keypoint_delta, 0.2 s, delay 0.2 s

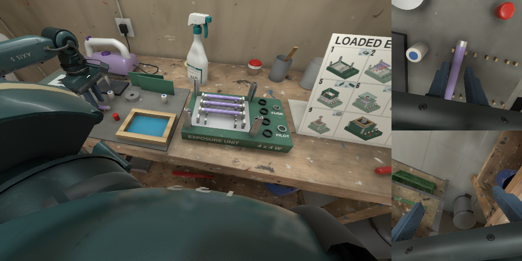R 449 262 -81, 1 100 0, -42 0 91, 110. L -368 379 459, 0 100 0, -21 0 -98, 25. Base. Head 36 50. Camera 424, 0 77 64, 100 0 0

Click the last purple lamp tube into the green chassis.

R500500500 L498523500500500501500500501 B500500500 E499500
